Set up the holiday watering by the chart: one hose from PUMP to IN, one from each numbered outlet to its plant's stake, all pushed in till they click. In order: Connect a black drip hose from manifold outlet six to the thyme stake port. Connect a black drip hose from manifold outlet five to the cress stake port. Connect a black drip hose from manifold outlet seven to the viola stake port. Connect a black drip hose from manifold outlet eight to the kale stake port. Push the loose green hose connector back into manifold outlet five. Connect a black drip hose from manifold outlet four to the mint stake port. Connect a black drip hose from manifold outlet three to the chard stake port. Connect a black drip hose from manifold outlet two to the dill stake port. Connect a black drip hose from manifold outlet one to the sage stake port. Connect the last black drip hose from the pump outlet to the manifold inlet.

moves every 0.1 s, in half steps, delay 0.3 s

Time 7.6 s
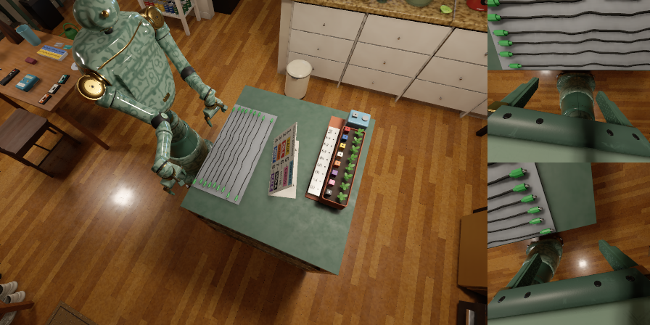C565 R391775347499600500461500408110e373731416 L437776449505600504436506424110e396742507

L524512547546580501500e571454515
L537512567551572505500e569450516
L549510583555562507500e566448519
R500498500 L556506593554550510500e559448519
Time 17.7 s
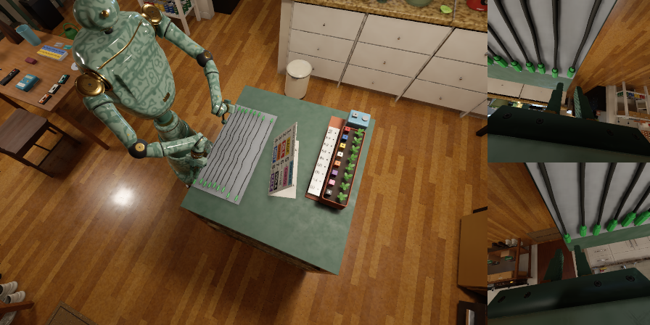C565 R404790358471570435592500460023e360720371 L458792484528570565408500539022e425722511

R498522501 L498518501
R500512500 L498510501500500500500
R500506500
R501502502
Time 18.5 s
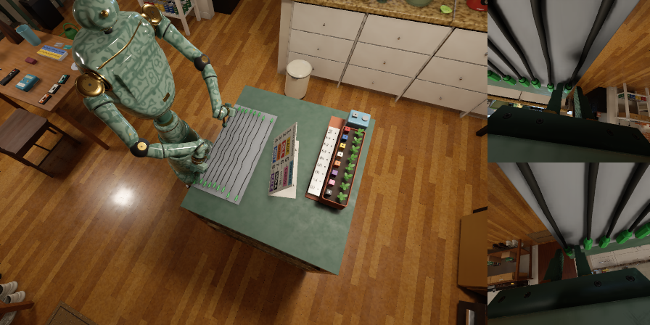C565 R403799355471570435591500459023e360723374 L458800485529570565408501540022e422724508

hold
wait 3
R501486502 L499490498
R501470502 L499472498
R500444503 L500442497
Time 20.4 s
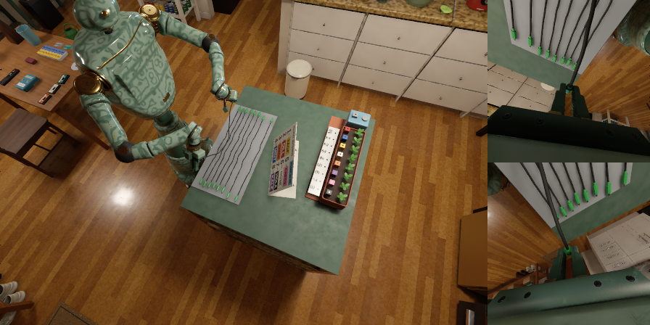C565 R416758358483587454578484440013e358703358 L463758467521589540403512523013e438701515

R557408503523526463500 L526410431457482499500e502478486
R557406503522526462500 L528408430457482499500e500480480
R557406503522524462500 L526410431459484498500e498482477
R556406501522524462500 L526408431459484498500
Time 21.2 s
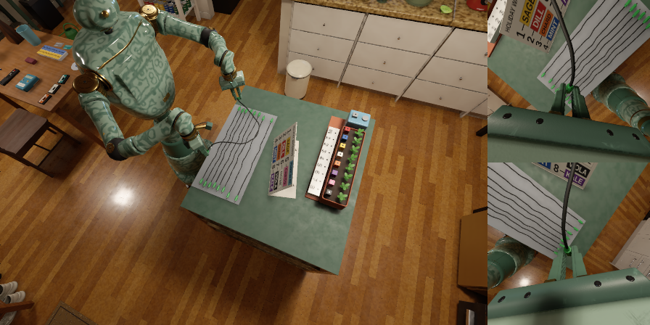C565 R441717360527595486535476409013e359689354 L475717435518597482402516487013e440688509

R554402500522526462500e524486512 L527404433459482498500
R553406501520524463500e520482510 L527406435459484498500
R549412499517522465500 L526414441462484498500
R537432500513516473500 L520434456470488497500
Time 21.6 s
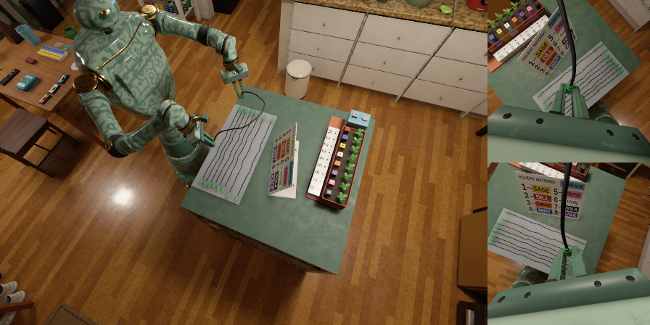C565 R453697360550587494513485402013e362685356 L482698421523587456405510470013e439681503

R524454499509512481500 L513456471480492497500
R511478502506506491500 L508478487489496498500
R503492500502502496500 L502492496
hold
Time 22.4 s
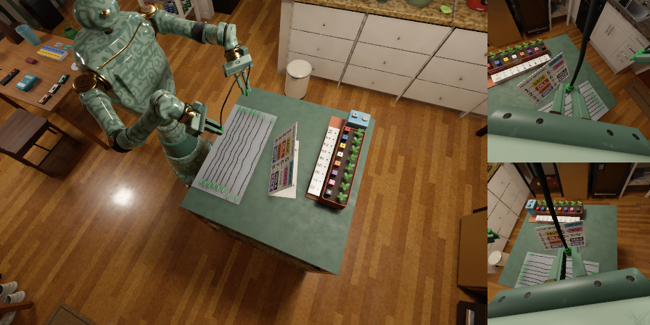C565 R464677360571571495492501400013e367681358 L488677407530570435409500458013e436673496

R497500502 L497500502
hold
hold
R498498501
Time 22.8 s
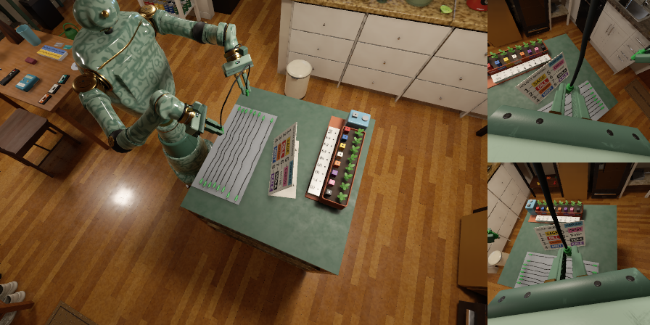C565 R464677360571571495493500400013e367681358 L488677407530570435409500458013e436673496

hold
hold
hold
B500502499
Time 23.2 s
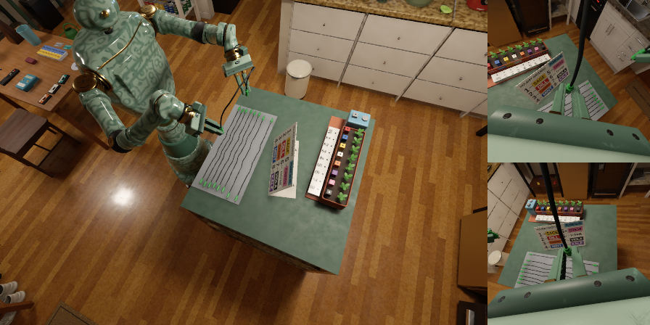C565 R464677360571571495493500400013e367681358 L488677407530570435409500458013e437673497

B501508497
B502516494
B502525491
B503533488
B504541486
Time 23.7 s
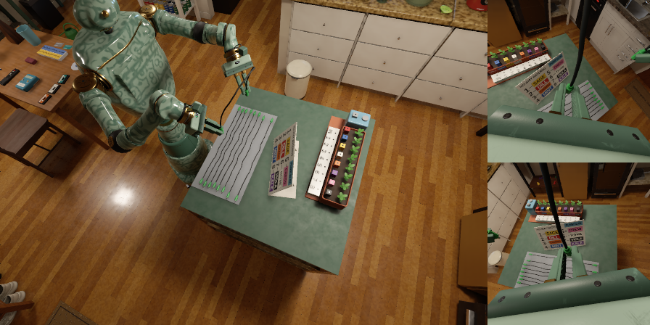C565 R464677360571571495492501400013e367681359 L488677407530570435409500458013e437673498

L500498503 B505548483
B505553480
B506558479
B507562478
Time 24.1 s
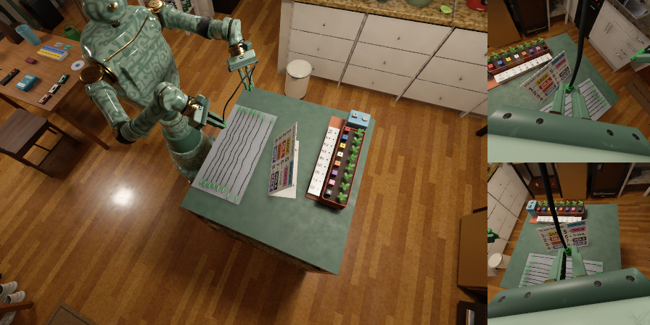C565 R466677368570571493489501401013e369681370 L492677414528570434408500461013e444673506

B507565477
B507566476
B507566476
B507564477
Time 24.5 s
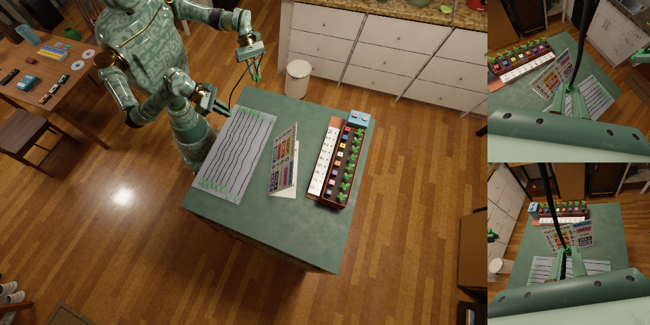C565 R471677382570571488483501401013e375681389 L499677426524570433406500467013e458673520

B506562478
B506558479
B506553481
B505547483
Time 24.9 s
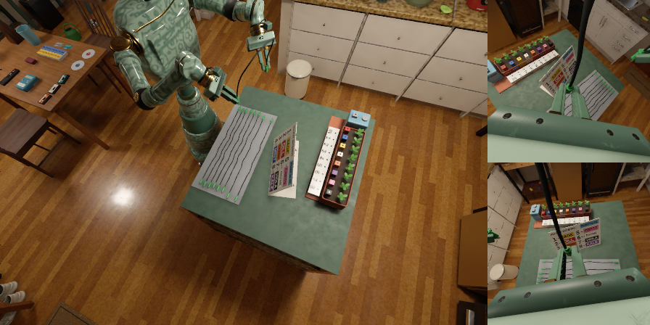C565 R478677397569571483476500403013e382681411 L510677439519570431404500473013e474673536

B504541485
B503533488
B502525491
B501516494
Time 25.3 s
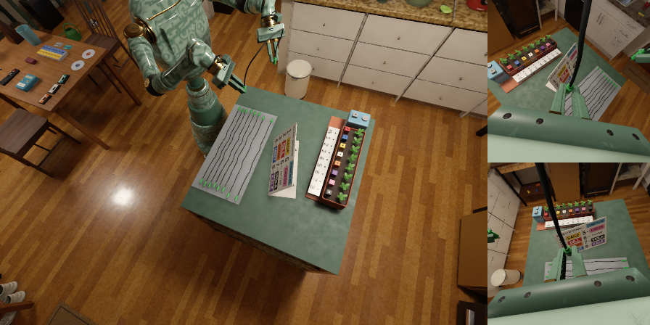C565 R485677409568571479471500404013e389681428 L519677449515570430402500479013e488673548

B501508497
B500505494
B497510483
B495518470
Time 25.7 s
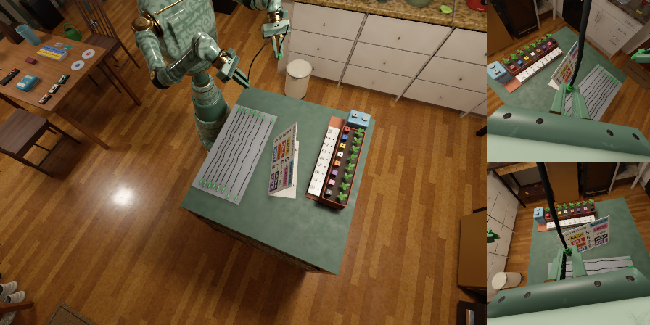C565 R488677415567571477468500405013e393681437 L523677454513570430402500482013e495673553

B494526458
B493533447
B492539437
B491543429
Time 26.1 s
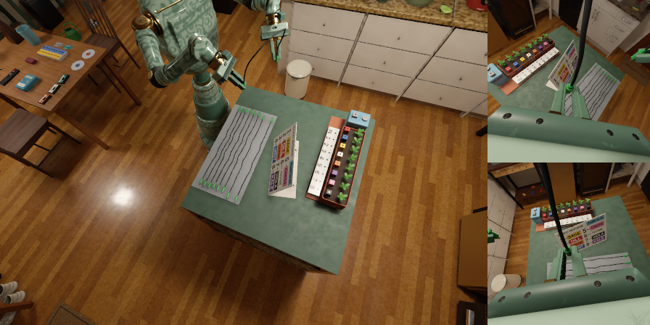C565 R482677413566571475463501407013e389681441 L519678451510570430401500487013e497673553

B491546424
B491548422
B491548422
B491547425
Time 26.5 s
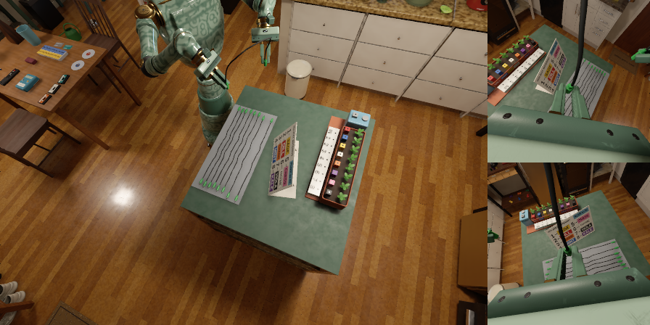C565 R463677415560571463447500415013e375681458 L505677446497570429400500504013e501673549

B491544430
B492539437
B493533446
B494526458
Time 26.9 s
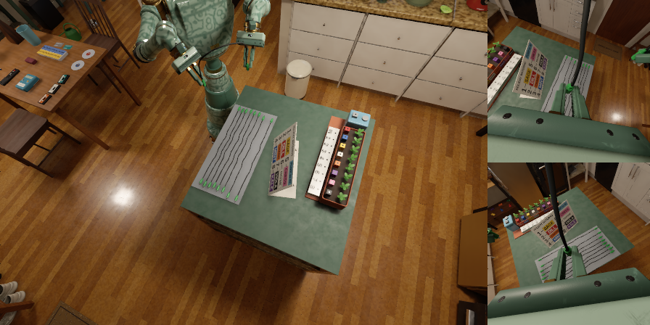C565 R438677422551571450430500429013e363681483 L486677442481570431404500527013e505673543

B495518471
B497510484
B499505492
B499506490
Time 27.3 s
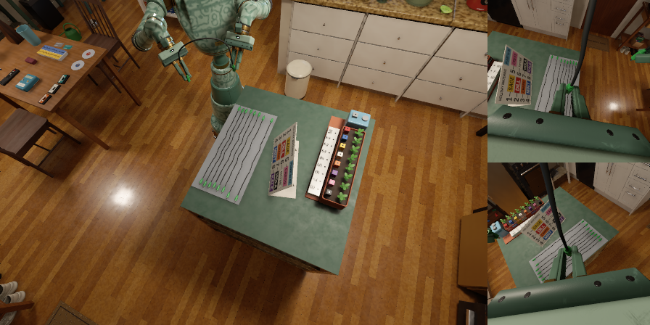C565 R422677430542571443419500441012e357681502 L473677442470570435409500542013e508673538

B497511481
L502498503 B495517470
B494522460
B493528451
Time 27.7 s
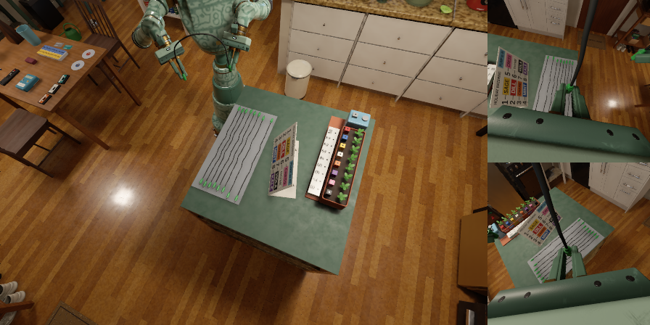C565 R418677431540571442417500444012e356681507 L470677442468570436411500545013e508673537

B492533442
B491538435
B491541429
B491544423
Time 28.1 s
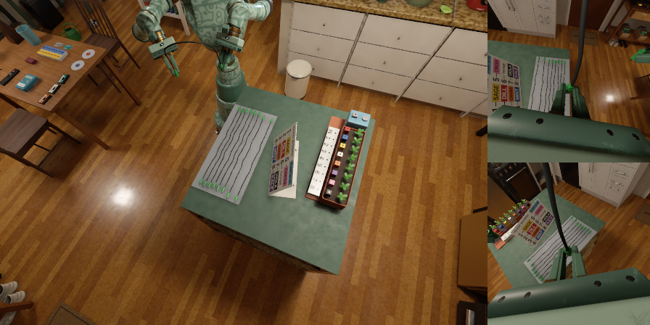C565 R406677439533571437411500454012e354681521 L459677443461570440417500555013e508673534

B490546420
B490548418
B490548418
B490547419
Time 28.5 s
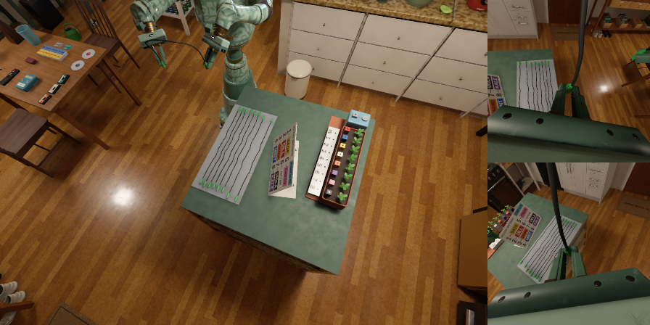C565 R389677456519571432404500473012e354681546 L441677449449570450430500571013e508673527

B490545421
B490543425
B491540431
B492536437
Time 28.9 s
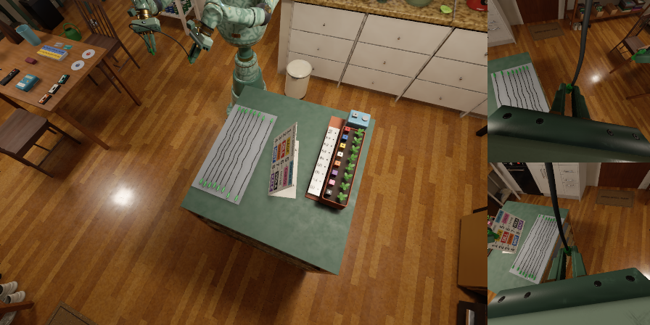C565 R373677479502571429400500497012e361681575 L422677460439570463449500586013e506673520

B492532445
B493527454
B495521463
B496515473
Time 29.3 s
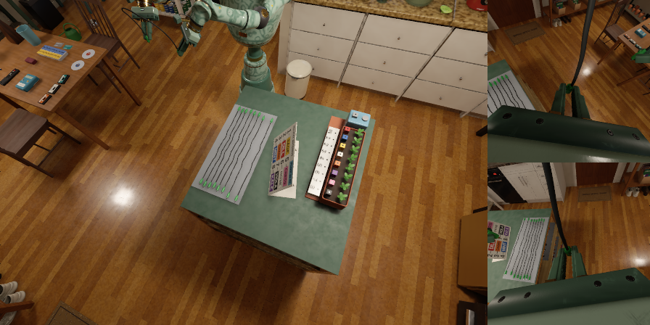C565 R364677501488571430402500518012e372681598 L408677473433570477467500595013e502673514

B497509484
B499504494
B500504500
B500508504
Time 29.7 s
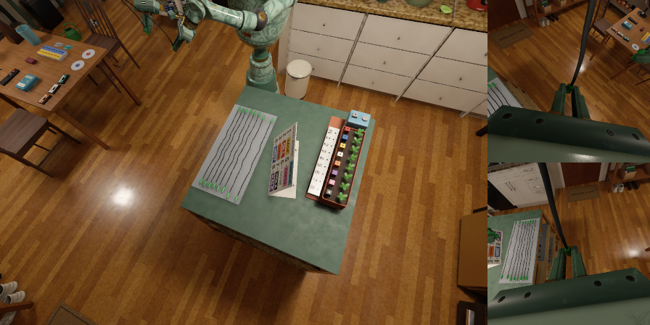C565 R362677513480571432404500528012e380681610 L402677480430570484478500597013e500673512

B500514506
B500519507
B499524509
B499529511
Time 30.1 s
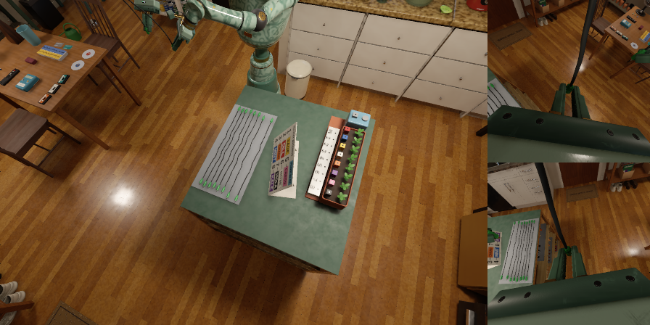C565 R362677514480571432404501530012e382681609 L402677481430570485479500598013e502673510

B499535512
B499539514
B499543516
B499548517
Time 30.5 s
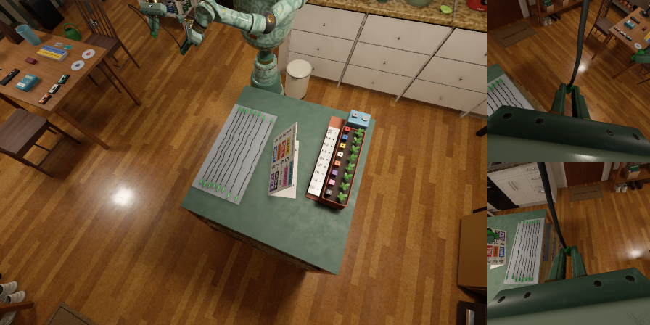C565 R373677505481571432404501527012e391681600 L414677472431570483476500597013e512673505

B499552518
B498554520
B498557521
B498560522
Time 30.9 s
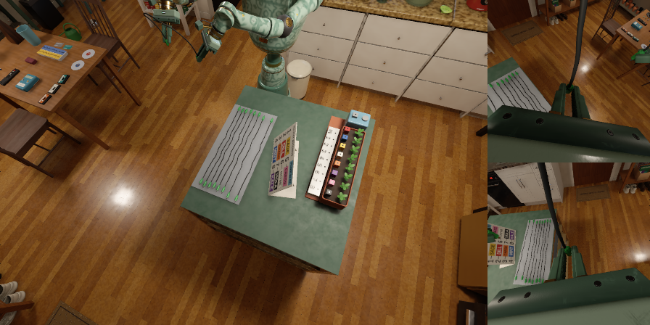C565 R393677489484571431403501523012e406681585 L436677458432570480472500596013e532673495

B498563522
B498564523
B498565524
B497566524
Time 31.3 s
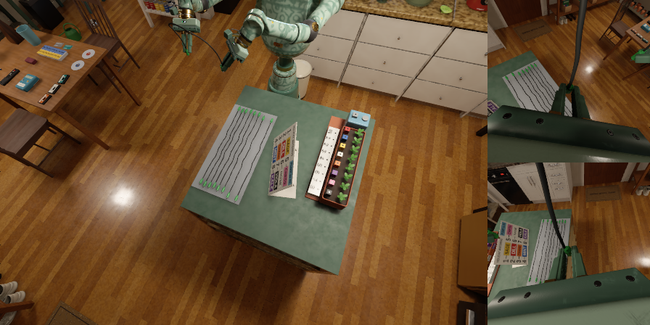C565 R421677469488571430401501517012e428681566 L465677441433570476466500594013e559673484

B497567524
B498567524
B498566524
B498565523
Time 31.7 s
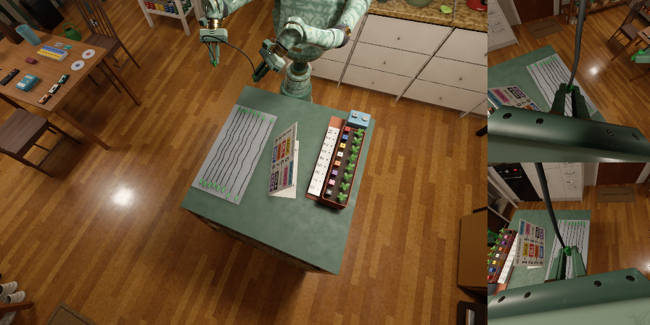C565 R450677451493571430401500511012e455681546 L496677425434570472461500592013e591673473

B498563523
B498561522
B498559521
B498557520
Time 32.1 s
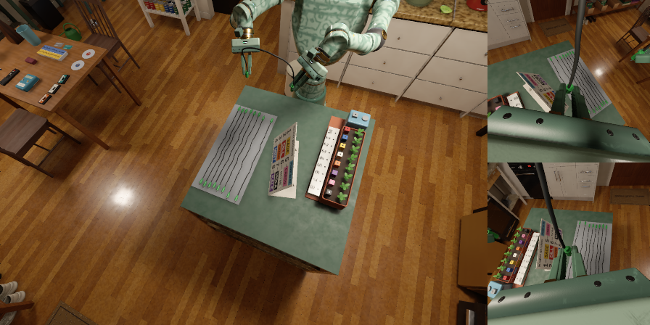C565 R489677430498571429400500503012e483681527 L537677408437570467454500589013e624673464

B498554520
B498550518
B499546517
B499542515
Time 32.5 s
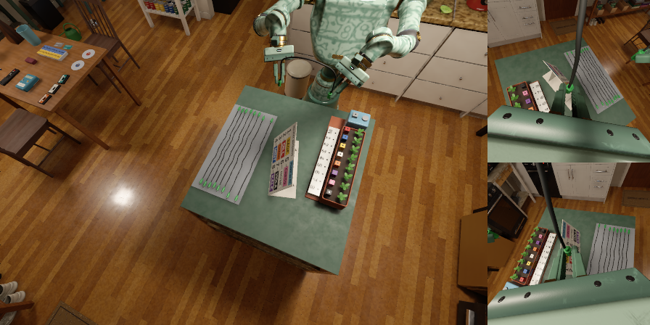C565 R518677417502571429400500497012e509681512 L567677398439570463449500586013e654673457

B499537513
B499533512
B499528510
B499522508
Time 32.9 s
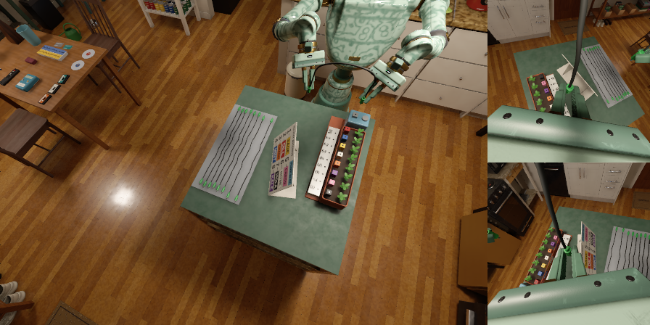C565 R546677406506571430400500492012e531681501 L596677390441570460444500583013e679673454

B500517506
B500512505
B500507503
hold
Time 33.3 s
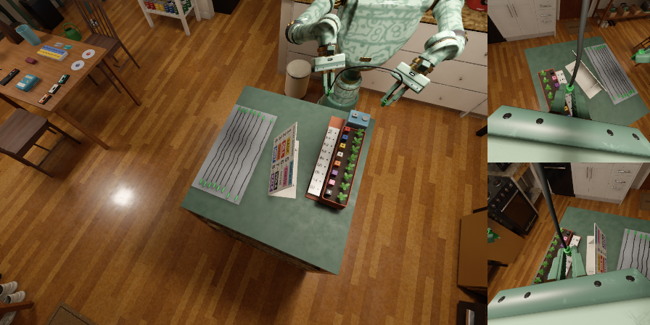C565 R565677400508571430401500489012e544681495 L616677385442570458441500581013e693673453

hold
hold
R501502502 L501502502
R503508500e498508501 L503508500e497512500
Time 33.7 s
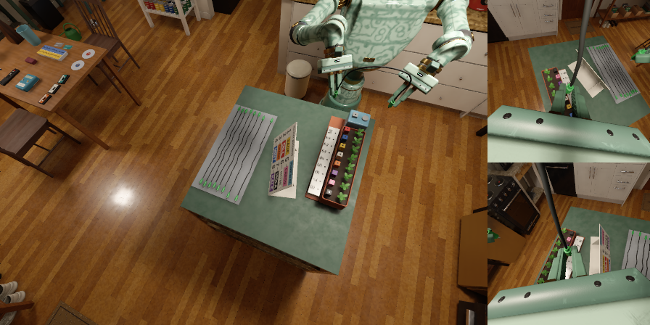C565 R570677398509571430401500488012e548681493 L620677384442570458441500580013e698673452

R501518502e497518500 L503518500e496524498
R498528501e496528498 L498528501e496534498
R497538500e496536498 L498538501e498544497
R500546500e496540501 L500546500e501550494
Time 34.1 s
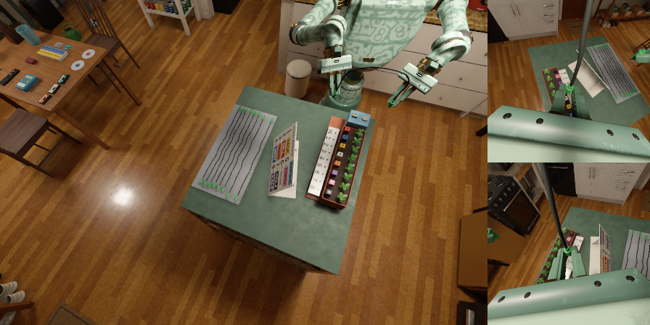C565 R569677399509571430401500488012e548681494 L620678384443570458441500580013e698674452

R503544500e494540499 L502544499e501548494
R503542500e494542499 L503542500e499548496
R501534502e496534498 L501534502e498542494
R498532501e496532498 L498532501e499538496
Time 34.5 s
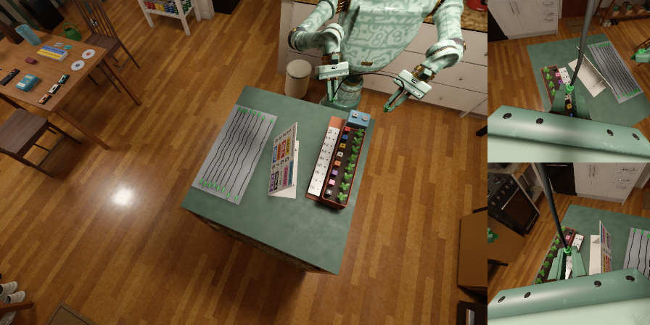C565 R569686398509571430401500488012e547689494 L620686384443570458441500581013e697683452

R500532503e495532496 L500532500e501536494
R501534502e495536496 L501534502e500540493
R501536502e496538495 L501536502e500542493
R500534500e496534495 L500532500e500538493
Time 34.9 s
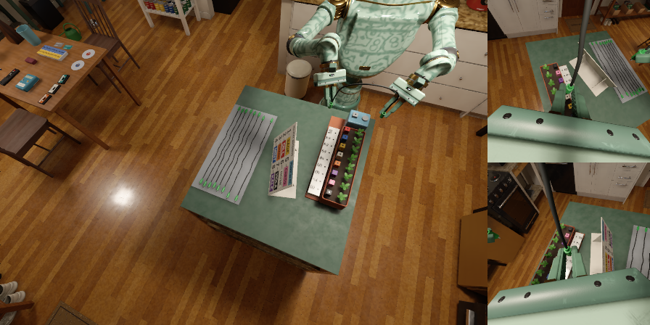C565 R569694398509571430401500488012e546697493 L620695384443570458441500580013e697692451

R500534500502500499500e495534496 L500532500e500538493
R501536502e495536496 L501536502e501542492
R501538502e493538498 L501538502e501544492
R501534502e493536498 L501534502e501542492
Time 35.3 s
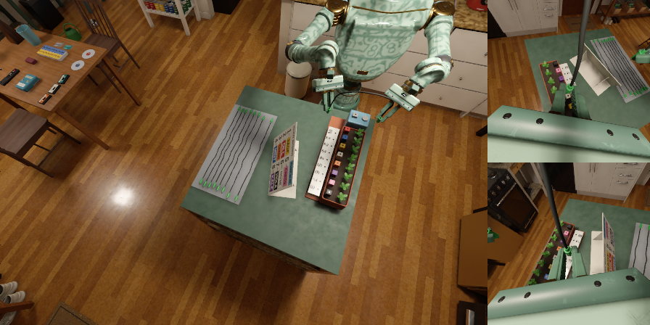C565 R569702398509571430401500488012e545704493 L620702384443570458441500580013e698701449

R501534502e494536495 L500534500e500542490
R500538500e492542496 L500538500e500546490
R500544500e492544496 L501544502502500499500e502550489
R500544500e492544496 L501544502e502552489
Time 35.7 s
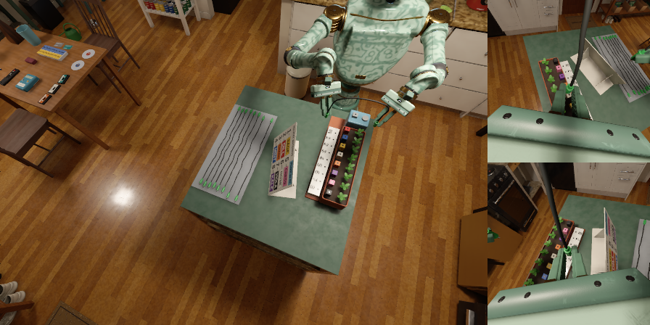C565 R569710398509571430401501488012e544712492 L620710384443570458441500580013e698710448

R501542502e492544496 L501542502e502552489
R500540503e492542496 L500542500e503550488
R500542503e490542497 L498542501e505550486
R501546502e489544495 L500544503e505554486
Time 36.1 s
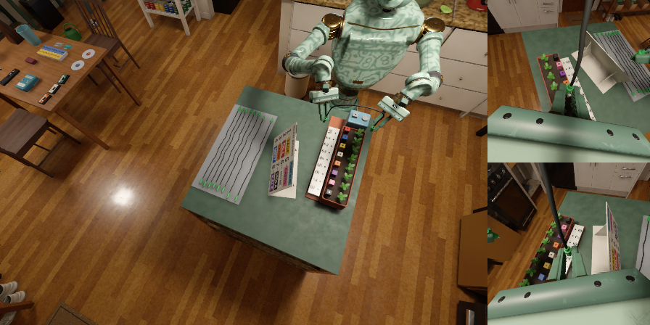C565 R569719398509571430401501488012e542721491 L620719384443571458441500581013e698721445

R501544502e489544495 L501542502e505554486
R501542502e489542495 L501542502e505552486
R501538502e489540495 L501538502e507548485
R502532503e490536493 L500532503e505544484
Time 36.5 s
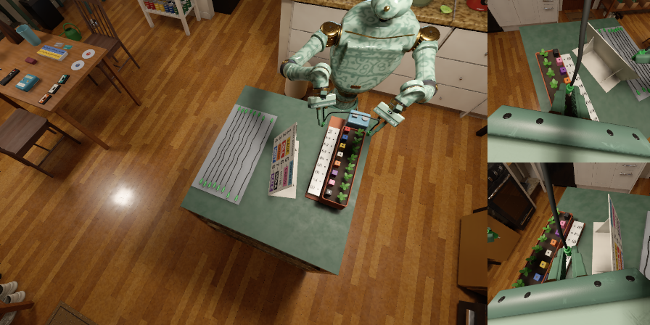C565 R569728398509571430401501488012e540730491 L620729384443571458441500580013e699731443

R501524504e491530494 L501524502e504536485
R500514503e493518498 L500514503498500501500e505522489
R501504504e496504501 L501502504
hold
